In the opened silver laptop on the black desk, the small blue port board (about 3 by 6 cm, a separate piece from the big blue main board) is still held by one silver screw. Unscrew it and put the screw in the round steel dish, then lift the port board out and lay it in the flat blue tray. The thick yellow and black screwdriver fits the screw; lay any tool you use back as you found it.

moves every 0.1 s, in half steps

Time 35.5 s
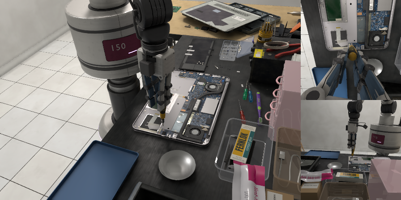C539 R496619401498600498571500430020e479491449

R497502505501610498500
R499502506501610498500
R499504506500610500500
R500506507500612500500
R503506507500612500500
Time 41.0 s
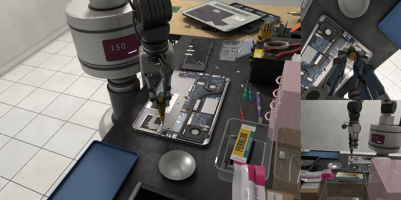C539 R497619403500600502400500502020e478491449

R504500498500594500500
R505500499500604500500
R504500498500604500500
R504500498500604500500
R503502495500604500500
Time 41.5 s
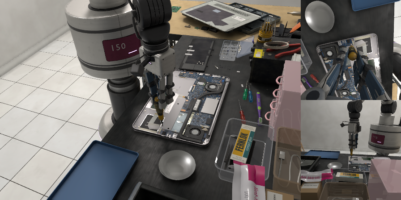C539 R498619403502600501442500581020e478491449

R503506495500604500500
R501506494501602498500
R499506495500602500500
R499506495500602500500
R500506496500590500500
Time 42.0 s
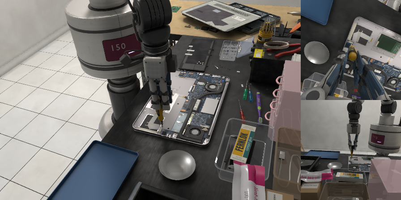C539 R499621401502600499533500594020e479492449

R499506497500572500500
R498510499500542500500
R500516500500510500500
R500512500500474500500
R501510503500444500500
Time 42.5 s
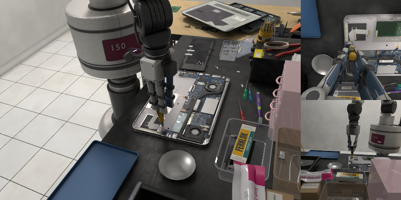C539 R499622401502600499556500583020e479493448

R500510504498418499500
R501510505498402499500
R501508505500396500500
R500508504500394500500
R499508506500392500500
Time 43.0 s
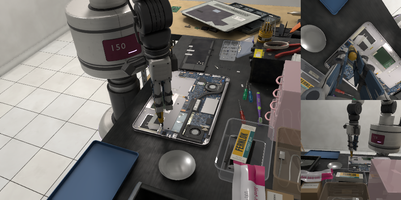C539 R499622402502600501474499597020e479493448

R497508505498392499500
R497506505500394500500
R495506504500394500500
R495506504500392500500
R496506502500396500500
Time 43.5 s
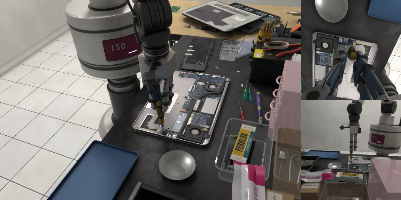C539 R498622403501600502406500533020e479493448

R496506502500408500500
R497504501500426500500
R497500501501458498500
R500494500
R500486500
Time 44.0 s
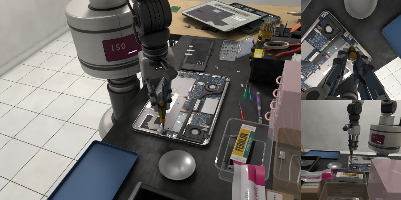C539 R497622403500600502402501481020e479492448

R500478500
R499484502
hold
hold
hold
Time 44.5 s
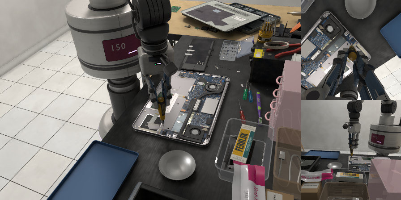C539 R497619403500600502402501481020e478491449

R503494490498514499500
R508490479497532493500
R514492469496550491500
R517496464496560488500
R520500463494566487500
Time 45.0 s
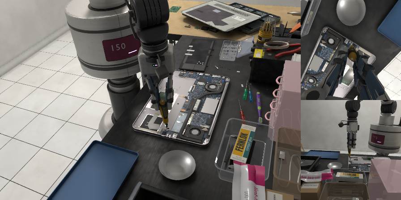C539 R500618398506600499401506514020e477491448

R520500463492568486500
R520500463492566486500
R521500461494566487500
R523502462495566485500
R527504463495566485500
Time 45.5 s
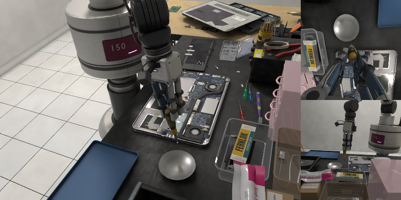C539 R506618387514598486430520569020e478493447

R528506465494566487500
R529508464494566487500
R528510465494564487500
R526512469495556490500
R517512480495534492500
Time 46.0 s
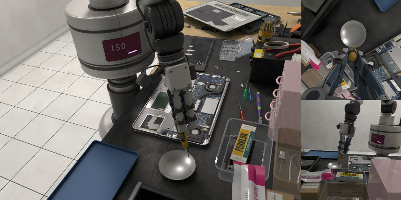C539 R513621378513595473482529594020e483498446

R508516495
hold
R500502500500500500500
R500500500
hold
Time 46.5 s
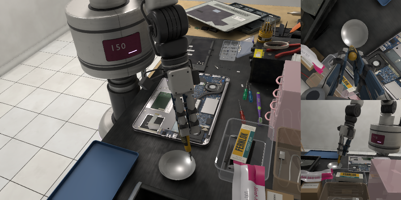C539 R514623377513595471487531594020e484500445

hold
hold
R503498499
R507498497
R510500499
R511500502
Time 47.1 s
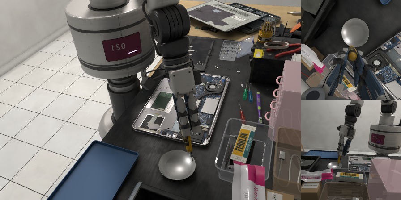C539 R515623377513595471487530594020e484500445

R509498501
R504496500
R503498499
R504498500
R504500500
